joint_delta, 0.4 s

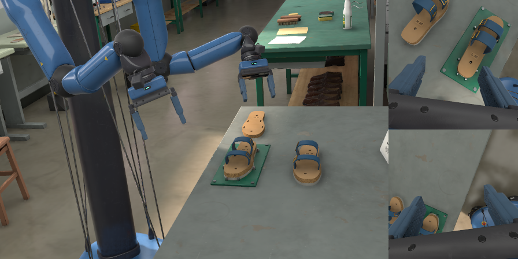R joints -24 27 93 2 -100 -140, 593 21 274, 30 17 -94, -22 -94 -24, 94. L joints 69 -5 112 39 -103 102, 324 472 185, 58 -20 -79, -33 -94 0, 85. Torso joints 800. Base. Camera 1748 -392 741, -85 37 -37, 43 90 -10

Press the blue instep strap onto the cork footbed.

done
